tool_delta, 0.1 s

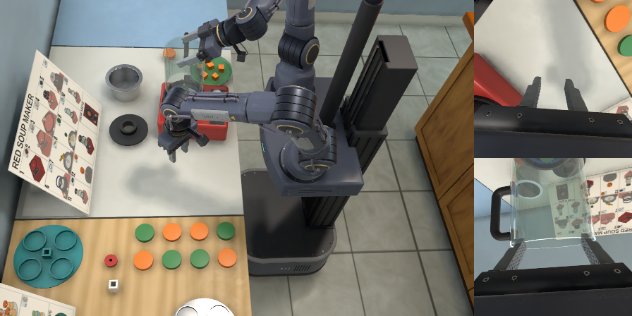R -66 975 997, -81 58 7, -9 0 -100, 90. L -68 1155 763, 0 100 0, -66 0 -75, 38. Base. Camera 2168, 7 83 55, 100 -9 0

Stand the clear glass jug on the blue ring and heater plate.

R509503505503499496506 L500500500500500500500 B500500500
